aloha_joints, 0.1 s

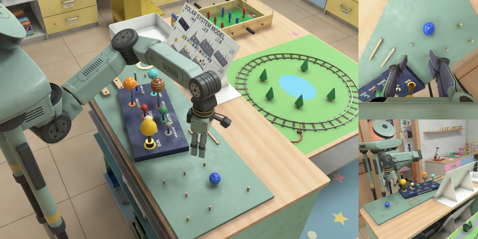R joints -8 110 81 99 68 95 -33, 569 -349 144, -1 0 -100, -87 -49 0, 52. Torso joints 580. Base. Camera -17 -914 1029, 48 55 -69, 75 -66 0
[-0.131, 1.919, 1.419, 1.733, 1.195, 1.660, -0.584, 0.44, 0.580, 0.000, 0.000, 0.000]

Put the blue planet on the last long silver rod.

[0.006, 1.900, 1.485, 1.625, 1.238, 1.630, -0.595, 0.44, 0.580, 0.000, 0.000, 0.000]
